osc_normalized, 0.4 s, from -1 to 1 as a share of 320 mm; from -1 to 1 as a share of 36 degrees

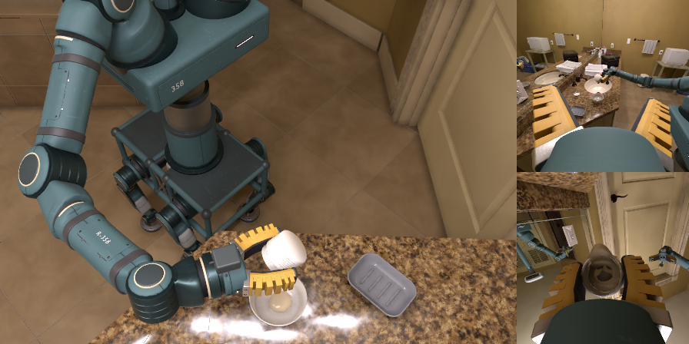R 656 -300 224, 46 88 -4, -89 47 0, 49. L 541 194 470, 19 -98 -7, -98 -18 -11, 87. Camera 834 -550 890, -39 42 -82, 72 70 2

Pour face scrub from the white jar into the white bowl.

[0.001, 0.002, 0.469, 0.000, 0.000, 0.000, 0.09, 0.000, 0.000, 0.000, 0.000, 0.000, 0.000, -1.00]
